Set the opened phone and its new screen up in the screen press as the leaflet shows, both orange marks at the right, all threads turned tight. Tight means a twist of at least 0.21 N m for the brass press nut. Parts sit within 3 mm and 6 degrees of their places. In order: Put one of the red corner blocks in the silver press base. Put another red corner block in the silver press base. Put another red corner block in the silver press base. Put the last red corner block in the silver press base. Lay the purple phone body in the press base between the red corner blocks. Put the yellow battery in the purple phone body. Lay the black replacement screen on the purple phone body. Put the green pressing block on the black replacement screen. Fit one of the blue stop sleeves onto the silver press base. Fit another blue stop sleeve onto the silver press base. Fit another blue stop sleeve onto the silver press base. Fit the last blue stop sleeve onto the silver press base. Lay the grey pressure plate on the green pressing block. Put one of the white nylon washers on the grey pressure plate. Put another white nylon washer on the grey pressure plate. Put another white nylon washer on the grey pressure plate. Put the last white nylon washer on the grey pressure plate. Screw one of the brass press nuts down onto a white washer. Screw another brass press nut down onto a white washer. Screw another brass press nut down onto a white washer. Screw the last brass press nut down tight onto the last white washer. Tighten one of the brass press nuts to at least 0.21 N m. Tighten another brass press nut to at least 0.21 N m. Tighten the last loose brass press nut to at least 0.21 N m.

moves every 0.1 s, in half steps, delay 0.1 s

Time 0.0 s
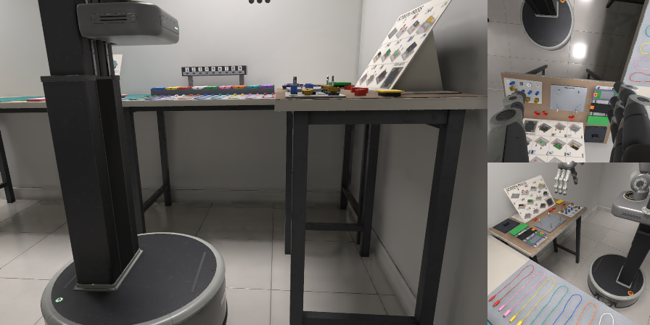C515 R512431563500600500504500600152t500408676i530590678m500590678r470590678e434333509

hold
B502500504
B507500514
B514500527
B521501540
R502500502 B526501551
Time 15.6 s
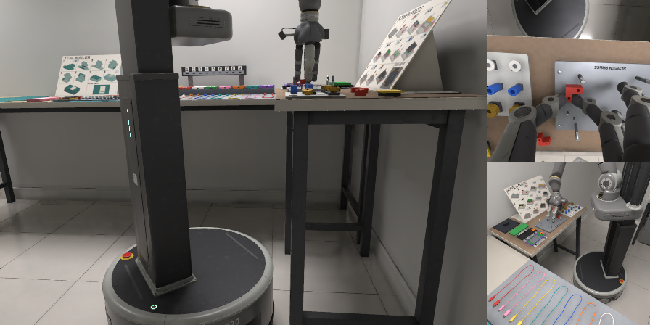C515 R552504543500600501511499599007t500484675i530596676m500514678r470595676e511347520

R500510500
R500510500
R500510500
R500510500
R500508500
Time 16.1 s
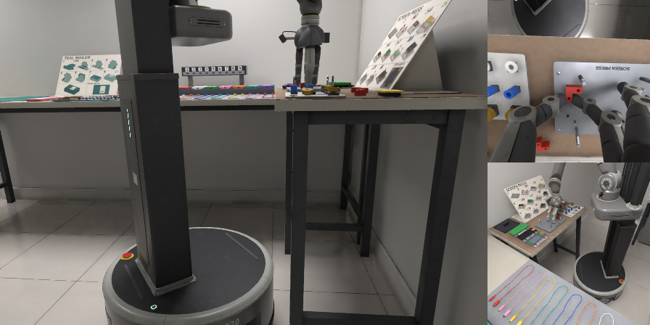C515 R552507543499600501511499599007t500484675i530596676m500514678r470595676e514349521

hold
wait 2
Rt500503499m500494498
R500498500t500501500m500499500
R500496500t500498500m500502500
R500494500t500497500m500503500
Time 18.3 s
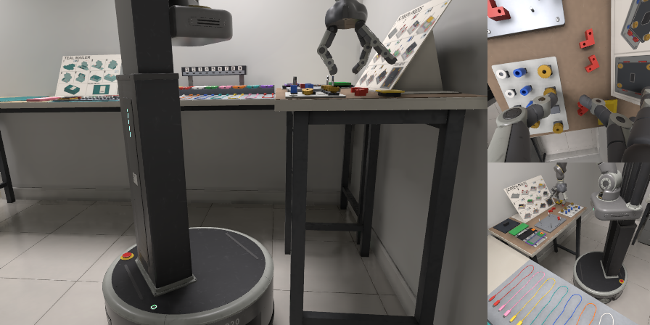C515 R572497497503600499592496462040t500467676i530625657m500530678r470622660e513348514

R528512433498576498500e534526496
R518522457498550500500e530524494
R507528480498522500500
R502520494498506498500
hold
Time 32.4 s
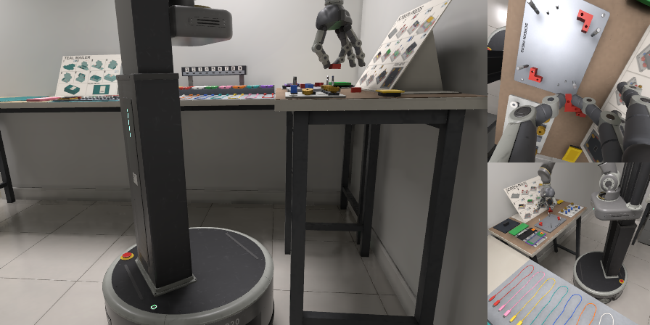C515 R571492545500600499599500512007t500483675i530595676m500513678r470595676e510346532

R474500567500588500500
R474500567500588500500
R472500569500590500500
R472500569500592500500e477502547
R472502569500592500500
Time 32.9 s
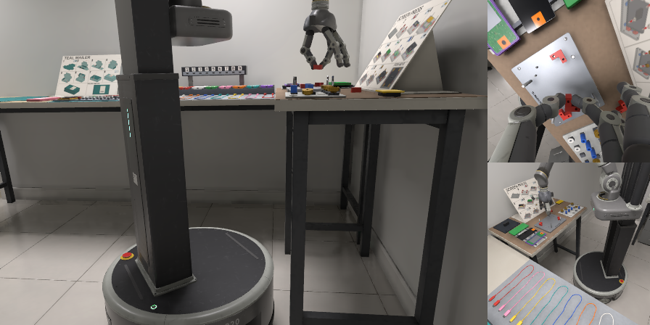C515 R563492564500600500573500432007t500483675i530595676m500513678r470595676e504346547

R472504567502590500500
R475516563502582500500
R479536555500572500500
R488548535500548500500
R495548514500520500500
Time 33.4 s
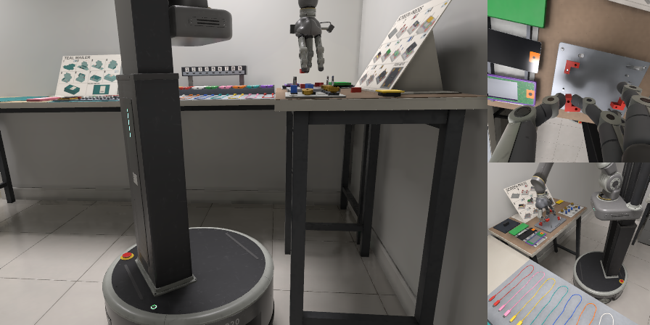C515 R556496581500600500501500400007t500483675i530595676m500513678r470595676e499349561

R500534502
hold
hold
hold
R500500498500502500500
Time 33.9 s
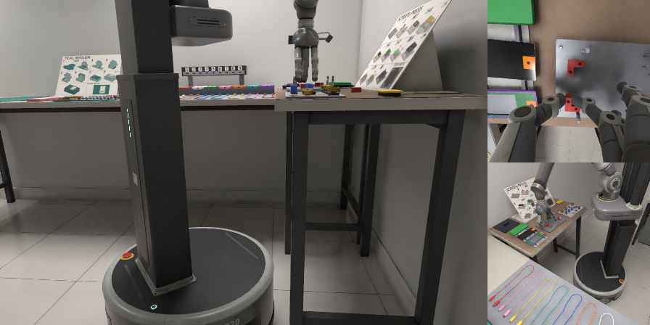C515 R556504583499600500492500400007t500483675i530595676m500513678r470595676e502353566

hold
hold
hold
hold
R500502498500500502500
R500504498500500504500
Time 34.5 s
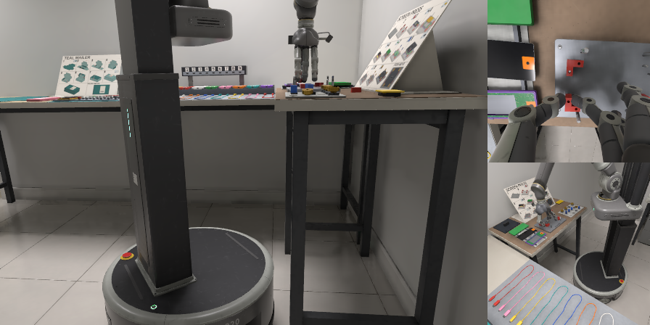C515 R556504583499600500491500400007t500483675i530595676m500513678r470595676e502353566

R500504498500500504500
R500506500
R500508500500500502500
R500510500
R500510500
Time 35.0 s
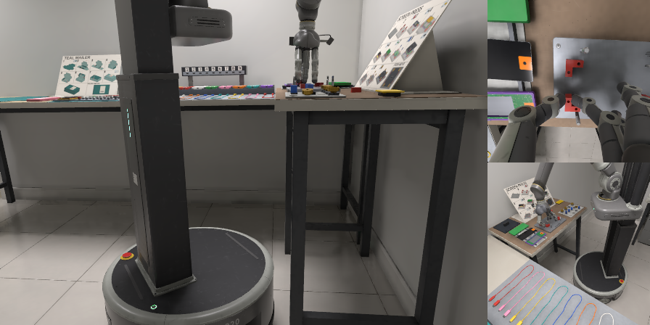C515 R556506583496600500491499400007t500483675i530595676m500513678r470595676e504355566

R500510500
R500510500
R500506500
hold
hold
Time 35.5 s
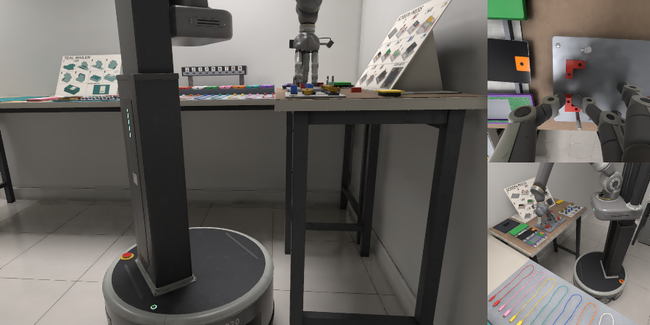C515 R556508583496600500491499400007t500483675i530595676m500513678r470595676e506356567

Rt500505498m500491497
Rt500502499m500497499
R500496500t500499500m500501500
R500492500t500498500m500502500
R500478500t500496500m500503500
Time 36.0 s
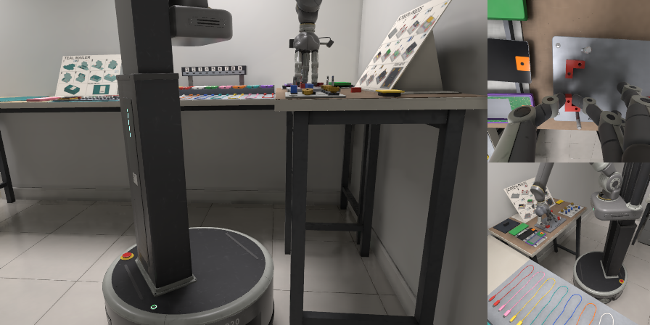C515 R556507583496600500491499400010t500482676i530595676m500515679r470595676e505356567

R502460496t500495500i500502499m500505500r500502499
R511444479498498500500t500487500i500515492m500513499r500515492
R522440457498496500500t500488500i500517491m500513499r500517491
R538458430498496500500i500516490m500510500r500516490
R553482407498494500500i500515489r500515489
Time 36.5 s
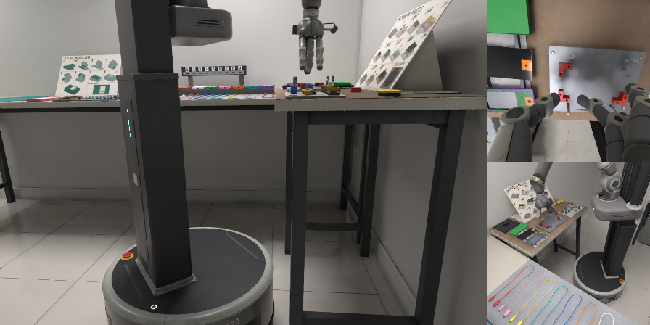C515 R559495576497600499493499400034t500470676i530609669m500528678r470609669e500350561

R560496399498492498500i500513490r500513490
R558500397498492498500
R556500395496494498500r500505496
R558500395496494498500
R560500399498494498500i500501499e540512456
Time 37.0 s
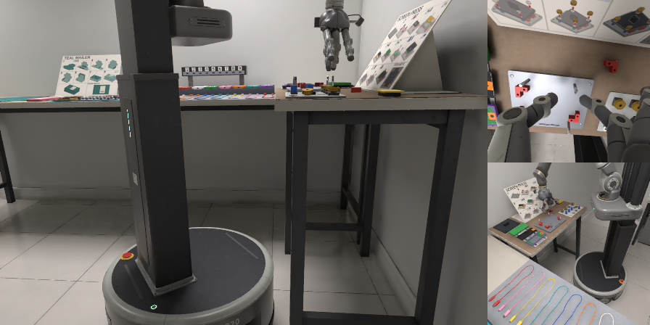C515 R575493548499600497499497400040t500468676i530624658m500530678r470624658e509351551

R555504401498494498500e543516454
R549516411496494498500
R540530428498494498500
R522538461
R507538486
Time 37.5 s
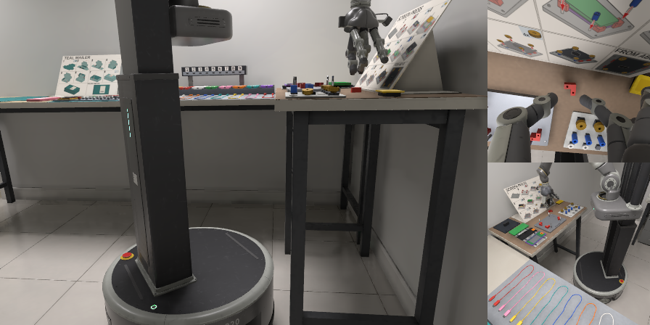C515 R589498524500600496505496400040t500468676i530624657m500530678r470624657e521356540

R500524500498500498500
hold
hold
R498500500
hold
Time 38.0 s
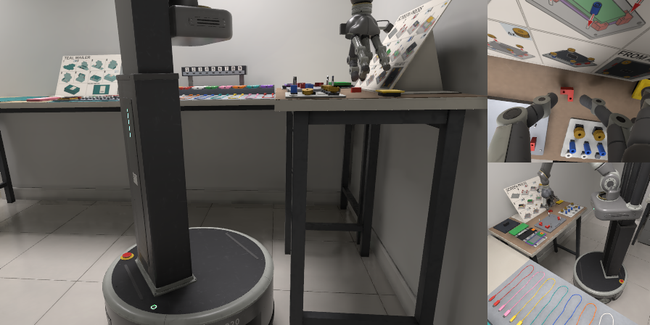C515 R589502523501600495505495400040t500468676i530624657m500530678r470624657e524359540

R500500502
hold
hold
R500516500
R500532502500502502500
R500538502
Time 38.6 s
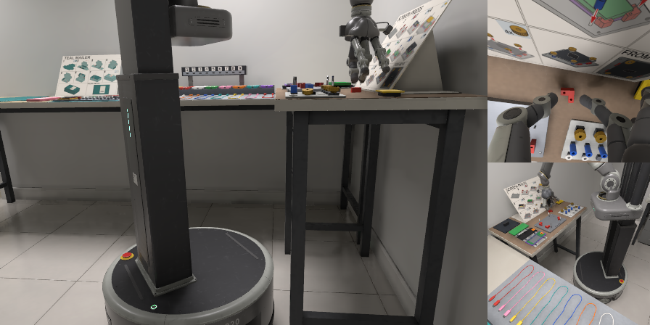C515 R589505524500600495505495400040t500468676i530624657m500530678r470624657e525360540

R500534500
R500518500
hold
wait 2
Rt500504500m500495500
hold
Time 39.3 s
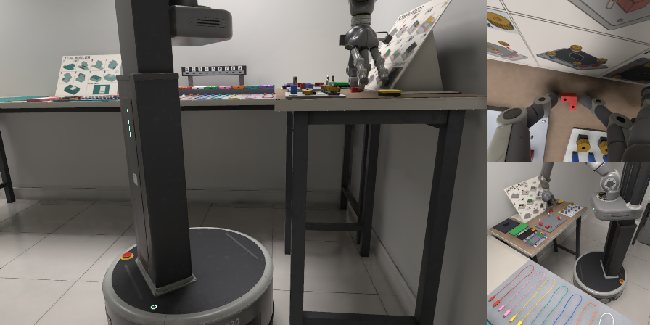C515 R589511524500600495504495400040t500468676i530624657m500530678r470624657e529364541

Rt500504500m500495500
Rt500504501m500495500
Rt500504501m500495500
Rt500505500m500495500
Rt500502499m500497499
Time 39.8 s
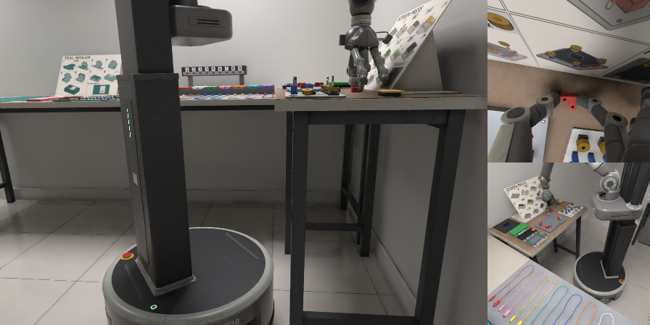C515 R589510524500600495504495400028t500473676i530624657m500524678r470624657e529364541

Rt500504498i500497503m500493497r500497502
Rt500506497i500493506m500488495r500493506
Rt500508498i500493506m500488496r500492506
R498490500t500508498i500492506r500492506
R494470498i500492506r500492506
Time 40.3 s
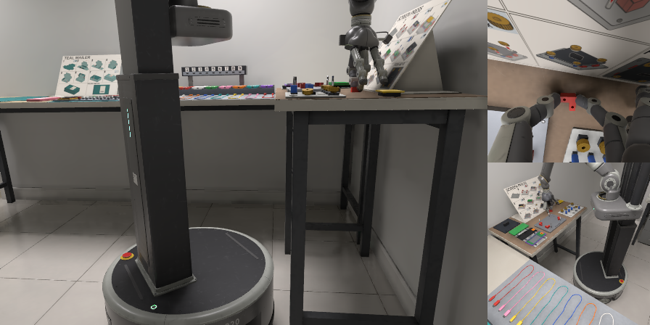C515 R589510524500600495504495400025t500474676i530618662m500522678r470617663e529364541

R470458492500502500500i500492506r500492505
R429462486500506500500i500492505r500492505
R404470501500510500500i500492505r500492505
R404478531500512500500i500492505r500492505
R434486567498512502500i500492505r500492504
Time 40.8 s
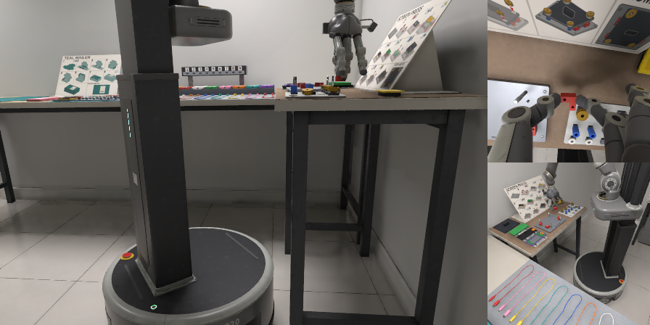C515 R573501523500600495499495400025t500474676i530606671m500522678r470605671e518353540

R479492597498510502500r500491504
R505506592500508502500
R509522559
R505526524
hold
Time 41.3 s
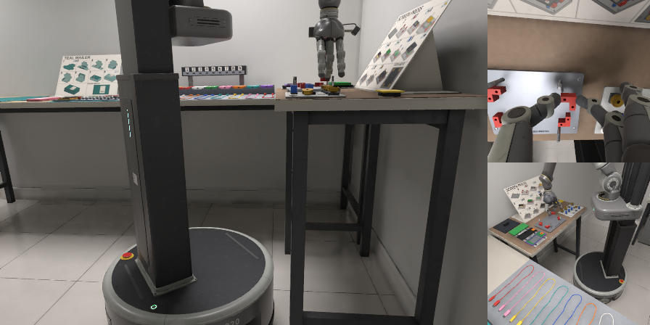C515 R568503543499600494492494401025t500474676i530599675m500522678r470596675e511352551

hold
hold
R500500500500502500500
hold
hold
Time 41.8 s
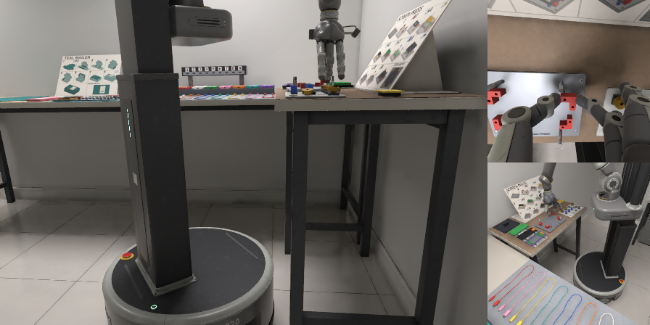C515 R568503543499600494491494401025t500474676i530599675m500522678r470595675e512353552

hold
R500502500502500498500
R500504502
R500506502502502498500
R500508500
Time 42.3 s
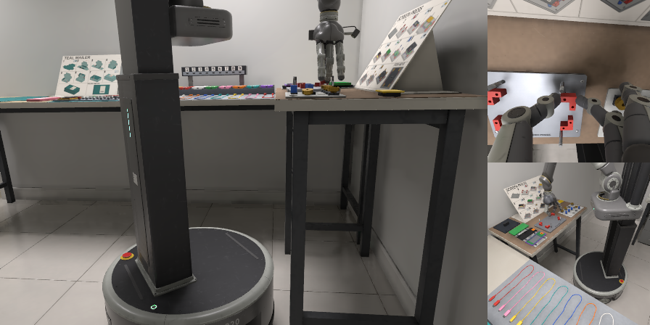C515 R568504544500600495491496401025t500474676i530599675m500522678r470595675e513353552

R500510498
R500510500
R500510500
R500510500
R500508500
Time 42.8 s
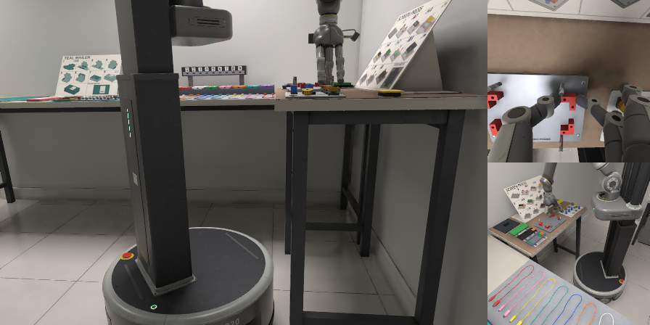C515 R568507543500600496490496401025t500474676i530599675m500522678r470595675e514355552

hold
hold
hold
Rt500504499m500494499
R500498500t500501500m500499500
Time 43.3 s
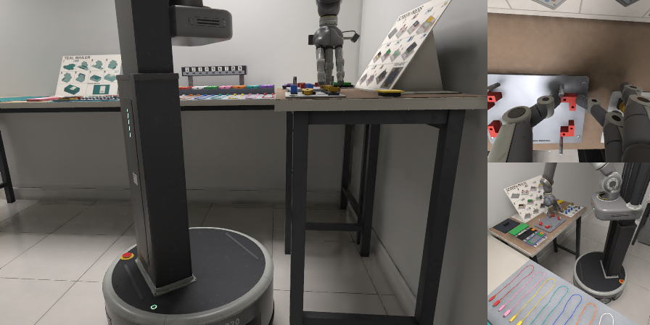C515 R568508543500600496490496401025t500474676i530599675m500522678r470595675e515355552

R500496500t500498500m500501500
R500494502t500497500m500502500
R498480506t500496500m500503500
R495468514t500492500i500507496m500509500r500508496e476480495
R487468547500498500500t500485500i500514491m500516500r500518490
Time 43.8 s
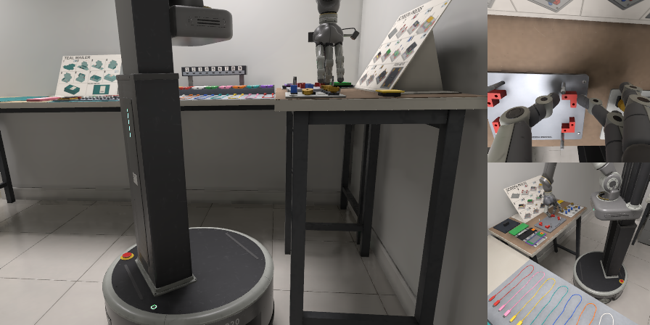C515 R568504544500600496490496401032t500470676i530599675m500526679r470596675e513354552

R482478581t500478500i500515491m500522500r500518490
R476488605502498500500t500474500i500514490m500525500r500518488
R474492611502498500500t500472500i500512490m500527500r500513491
R474494611t500472499i500509492m500527499r500509493
R474496613502498502500t500470499i500506495m500527499
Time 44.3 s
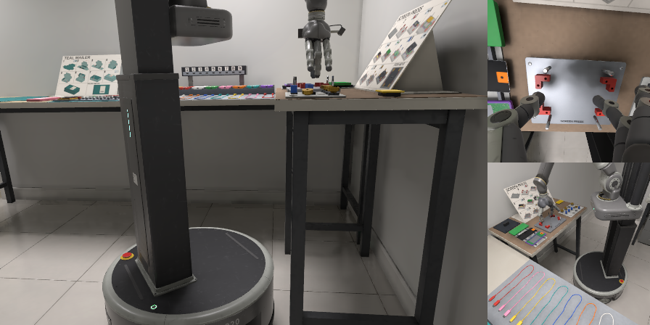C515 R562499569501600497492497400098t500439677i530620661m500560679r470622659e504351560

R474498615t500472499m500525499r500501499
R472496613502498500500t500483500i500502499r500504496
R472496613502496500500t500492500m500508500
R474496613t500497500m500502500r500504496
R476500607502498500500r500504496
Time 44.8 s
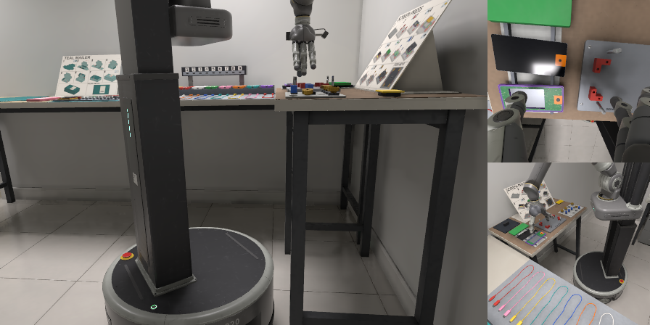C515 R555498601500600497494497400152t500409676i530624657m500591678r470622659e496355573

R477504595i500501499
R485512563502498500500r500503497
R492520534
R499514512
R500504502
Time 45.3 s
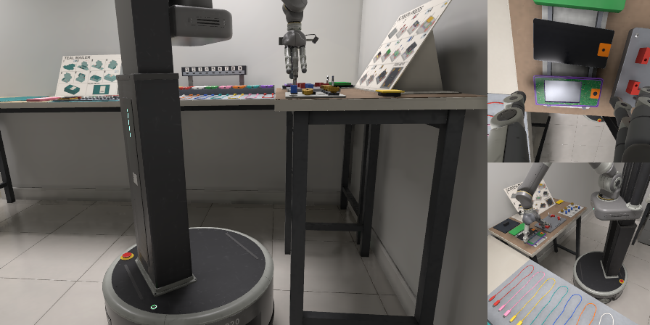C515 R550502620500600498495498400152t500407676i530623658m500590678r470621660e492361583

R500500500502500500500
Rr500503497
Rr500505496
hold
Rr500504496
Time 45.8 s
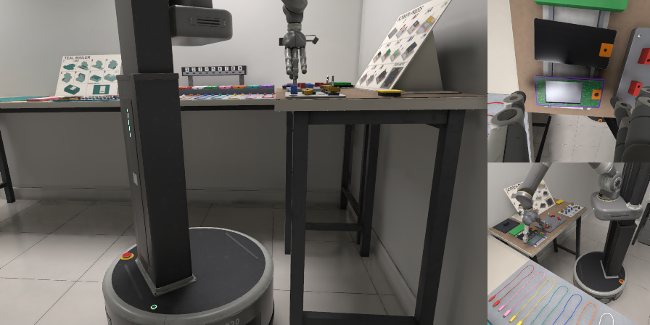C515 R550502620500600499495499400152t500407676i530623658m500590678r470623659e493361583

Rr500501499
hold
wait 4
R498514498
R496530496e514512505
R498538496
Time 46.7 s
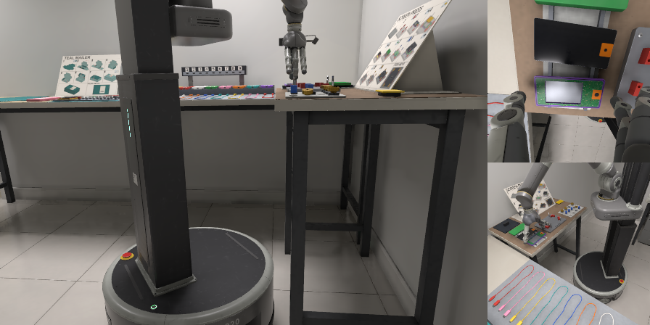C515 R550503620500600499495499400152t500407676i530623658m500590678r470625657e493362584

R500532498
R500518500
hold
R500500500
hold
Rt500504500m500496500
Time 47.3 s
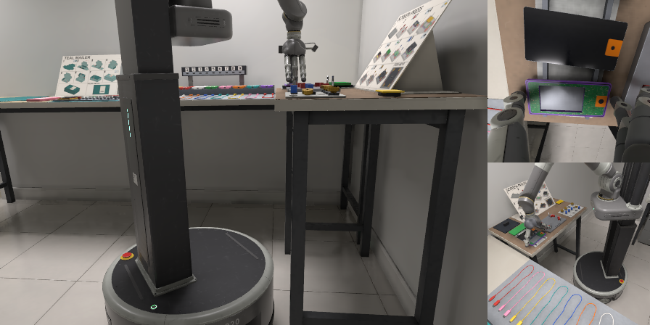C515 R550510619500600499495499400152t500407676i530623658m500590678r470625657e496365586

Rt500505500m500495500
Rm500495500
Rt500503499m500496500
Rt500503500m500496500
Rt500500501m500498501
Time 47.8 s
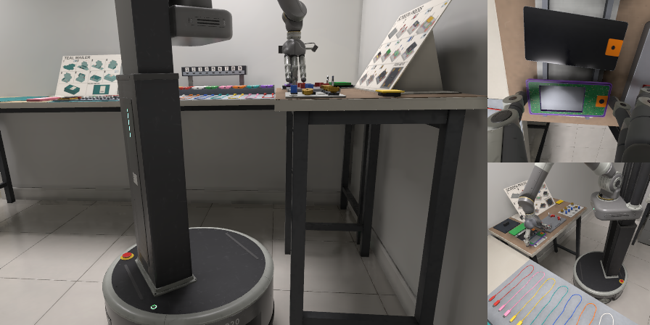C515 R550510619500600499495499400148t500413676i530623658m500584678r470625657e496365586

Rt500504502i500499500m500492503r500496503
Rt500509503i500495504m500486504r500493506
R500496500t500511503i500492506m500484504r500493506
R500478500i500493505r500492506
R500456496i500496503m500484503r500492506
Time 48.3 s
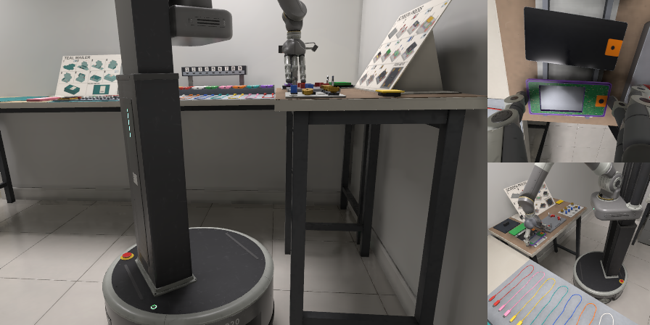C515 R550509619500600499495499400145t500414677i530612667m500582679r470618662e496365585

R503438476i500499501r500492506
R509434448r500492505
R515454417500502500500i500500499m500485503r500492505
R518478391r500492505
R521494379498504502500i500499500r500492505
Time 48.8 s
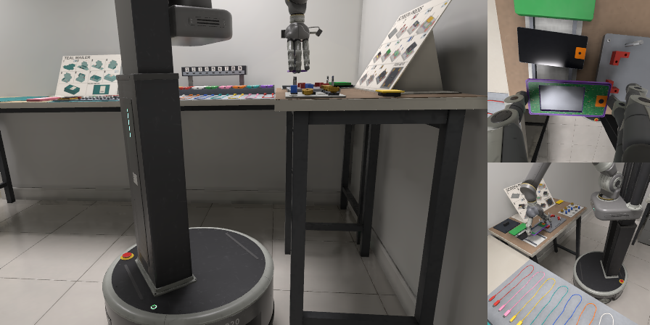C515 R552495605500600499494499400145t500414677i530607670m500582679r470606671e492354575

R523498375i500493504
R521500377500502500500
R519504379500502500500i500493504r500499500
R518516391
R515530413498502500500
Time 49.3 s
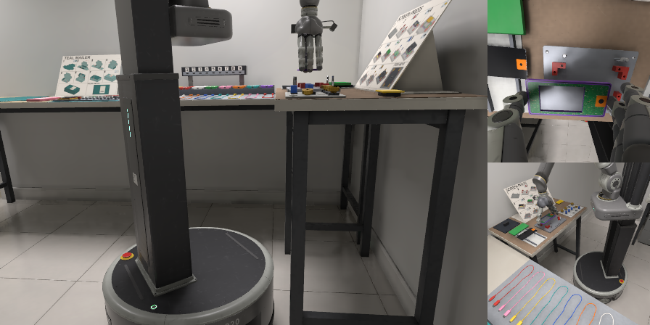C515 R558495571500600499492499400145t500414677i530600674m500582679r470599675e498348560

R507540450i500498501r500497501
R503542482
R500526498
R500508502i500498500r500498501
hold
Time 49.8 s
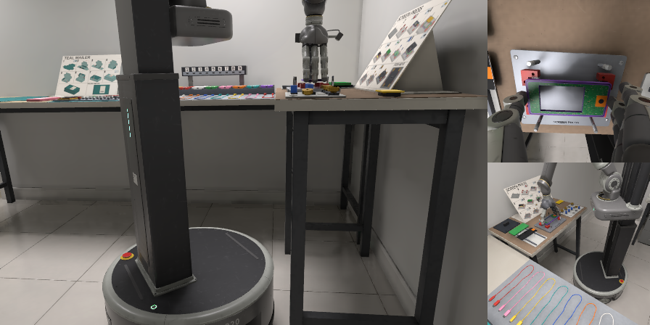C515 R559504562500600499491499400145t500414677i530598675m500582679r470596676e506352558

Ri500498501
hold
hold
hold
R500500500
R502502500
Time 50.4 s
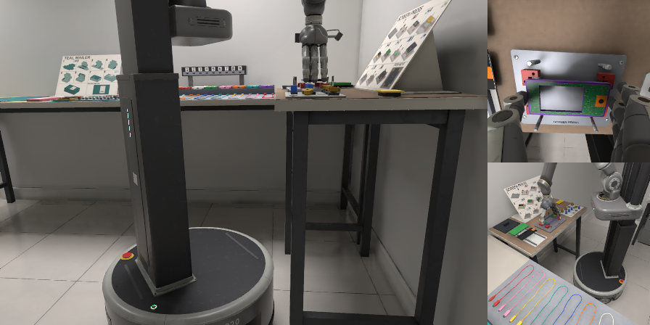C515 R559504562500600499491499400145t500414677i530595676m500582679r470595676e506352558

R502506500
R500508500
R500508500
R500508500
R500508500
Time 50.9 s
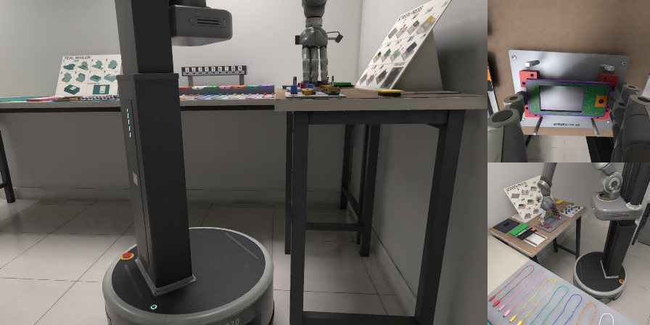C515 R560506562500600499491499400145t500414677i530595676m500582679r470595676e507353559

R500508500
R500506500
hold
hold
hold
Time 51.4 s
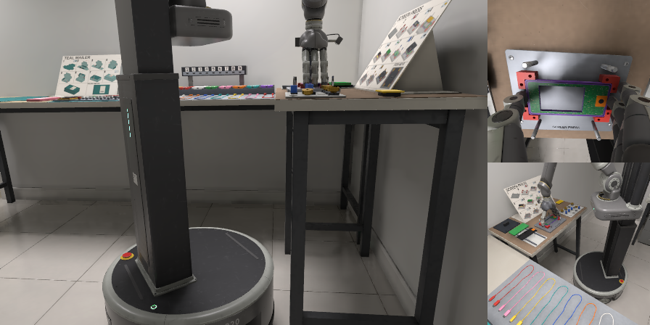C515 R560508562500600498491498400145t500414677i530596676m500582679r470596676e509354559

Rt500505502m500493502
R500498500t500499500m500500501r500500501
R500496500t500499500m500501500r500499500
R500494500t500498500m500502500r500499500
R500484500t500498500m500503500
R500476500m500503500
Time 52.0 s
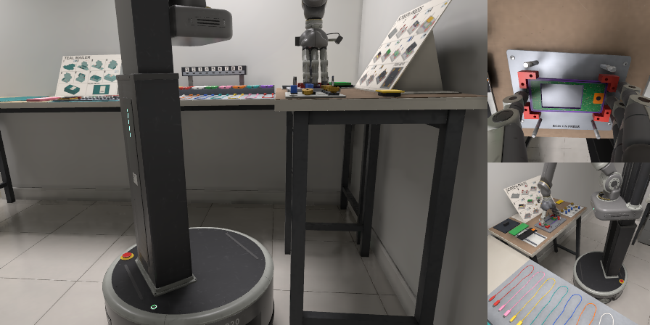C515 R560507562500600499491499400150t500411676i530596676m500584679r470595676e508353559

R498472500t500498500i500508496m500504500r500509496e485484485
R498474500t500498500i500517490m500503500r500517491e485486485
R500486498i500521487m500503500r500517490
R500496500t500499500i500519487r500515489
Ri500513490r500514490
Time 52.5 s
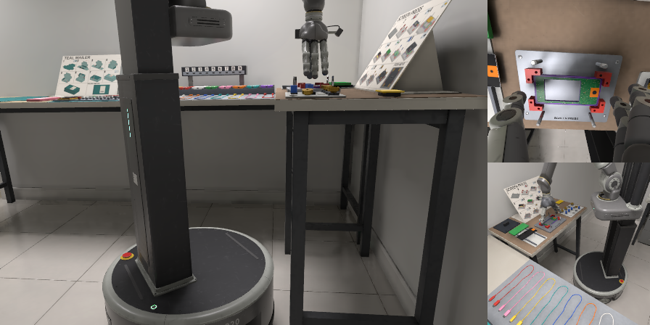C515 R559501562500600499491499400152t500408676i530614666m500590679r470611667e504350556

Ri500507494r500511492
R500498498t500504500i500504496m500496500r500507494
R500492498t500512500i500503497m500488500
R500486492500498500500m500489499
R497486476500490500500t500509499m500491499
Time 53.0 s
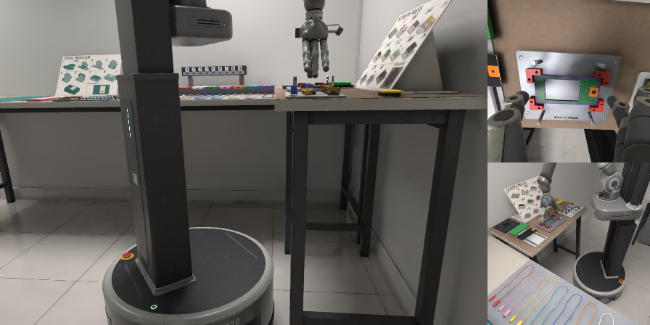C515 R560499562500600499492499400143t500415677i530621660m500582679r470620661e503349556

R496488456500482500500t500508499m500491499
R495492442500476500500t500507499m500489499
R494496434500472500500t500507500m500489500
R494498430500470500500t500507500m500488500
R494498426498470500500t500507500m500487500
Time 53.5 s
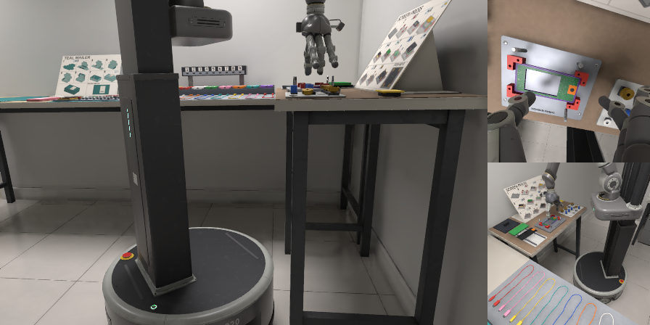C515 R558497547501600499513499401116t500427676i530621660m500566678r470619662e503346547

R494500424498470500500t500508500m500488500
R494500424498470500500t500508500m500488500
R492500423498470502500t500509500m500488496
R492500423500470500500t500509500m500488491
R494500422500468500500t500510500
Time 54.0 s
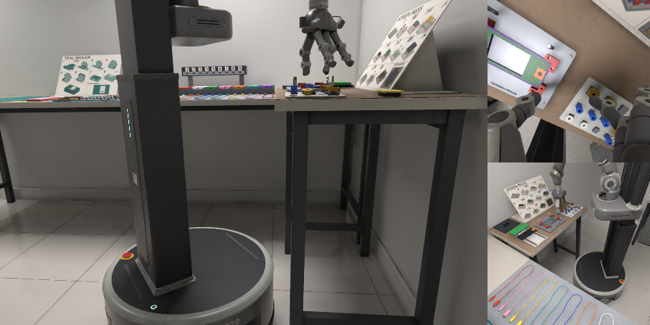C515 R556497526501600498542498409085t500437676i530621660m500546676r470619662e504344535

R494498422498468500500t500510500m500495493
R496498424498468500500t500510500m500498496
R498500424498468500500t500510495
R504500422498468500500t500511489
R514500425500466500500t500506495i500503497m500498499
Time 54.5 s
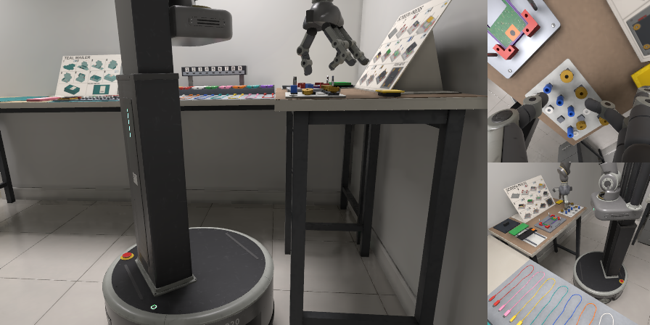C515 R556497504502600498568497427063t500452674i530621660m500538667r470619662e505343522

R524500427500466500500t500502503i500501499m500494498r500503497
R534500432498466500500t500501498i500503497m500501500r500506495
R545500440498468500500t500503497m500499500r500506495
R555500449500470500500t500505496i500502498m500496499r500503497
R562500457500472500500t500501495i500505496m500502500r500503497
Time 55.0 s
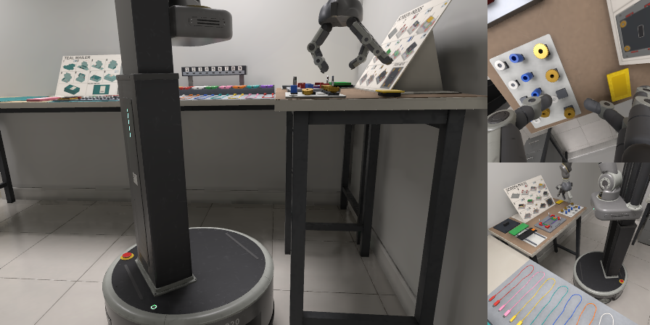C515 R565497486502600499588497452054t500459668i530620661m500536666r470623659e509347510

R568500464498474498500i500503497r500502498
R570500472498476498500t500498498i500505496
R567502476500478498500t500499499i500505496
R563504475500480498500
R559508477500482498500i500503497
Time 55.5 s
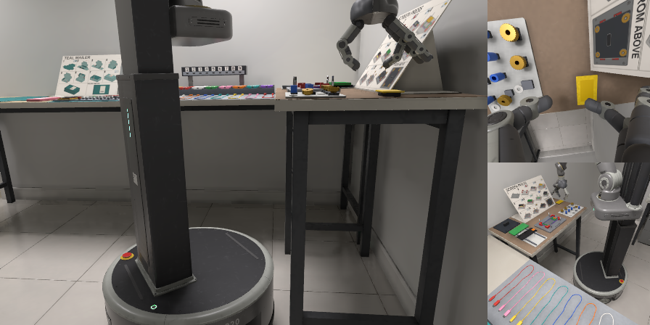C515 R584497477503600499597497475055t500460664i530623659m500538666r470625657e518355502

R551514483498484498500
R539520486498488498500
R520522493
R506520496500498500500
R500510500
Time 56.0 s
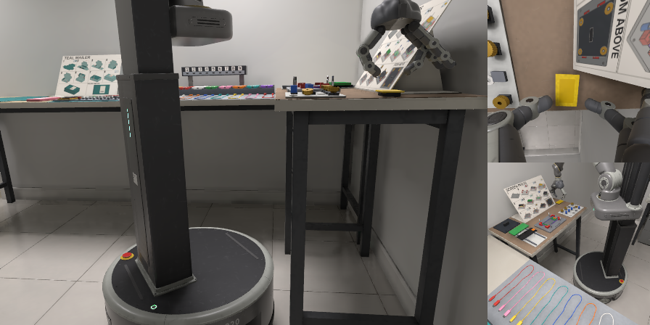C515 R594502473503600499599497486056t500460664i530625657m500538666r470625657e526363498

hold
hold
hold
hold
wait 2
R500514500
